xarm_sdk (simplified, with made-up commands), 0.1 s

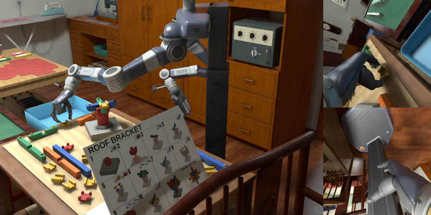R 85 -82 763, -42 90 -13, -31 -27 -91, 96, tips 15 -12 123, 21 106 124, 4 106 125, -13 107 122, -28 104 102. L 616 314 851, -22 27 -94, -73 -68 -2, 45, tips 15 -17 125, 24 -77 126, 6 -77 126, -10 -41 66, -22 -40 59. Base. Camera -142 1844 1606, 16 -90 -40, -99 -16 -3
right.set_servo_cartesian([84.9, -82.1, 762.6, -98.1, 23.0, 21.6])
right.set_gripper_position(850)
right.move_thumb(15.0, -12.0, 123.1)
right.move_index(21.1, 105.7, 124.2)
right.move_middle(4.0, 106.3, 125.3)
right.move_ring(-12.5, 106.7, 121.6)
right.move_little(-28.1, 104.4, 102.2)
left.set_servo_cartesian([615.8, 314.2, 850.6, -178.8, 20.2, -46.6])
left.set_gripper_position(398)
left.move_thumb(14.5, -16.8, 124.5)
left.move_index(23.5, -76.7, 125.8)
left.move_middle(6.0, -76.9, 125.5)
left.move_ring(-9.5, -40.8, 65.7)
left.move_little(-21.8, -39.5, 59.2)
base.move(0.0, 0.0, 0.0)

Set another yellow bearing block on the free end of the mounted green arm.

right.move_thumb(14.9, -12.0, 123.1)
left.set_servo_cartesian([615.8, 315.3, 836.7, -178.8, 20.0, -46.8])
left.set_gripper_position(402)
left.move_thumb(14.6, -16.6, 124.5)
left.move_middle(6.0, -77.4, 125.4)
left.move_ring(-9.5, -40.8, 65.8)
left.move_little(-21.7, -39.5, 59.3)
base.move(-0.1, -0.1, 0.0)
